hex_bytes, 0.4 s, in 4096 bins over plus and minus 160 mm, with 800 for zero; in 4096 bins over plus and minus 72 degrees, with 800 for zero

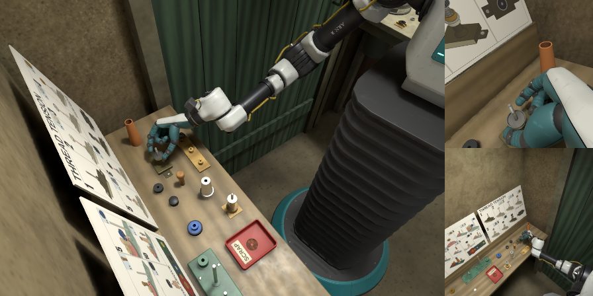R -199 714 515, -38 64 -67, -87 0 49, 21, tips 15 22 125, 15 72 125, 6 43 74, -10 40 66, -22 39 59. Base. Camera 774, -1 80 59, 100 1 0

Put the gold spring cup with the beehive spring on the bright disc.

9097E65B87B081F83FC74800800800800800800800800800800800800800800800800800800
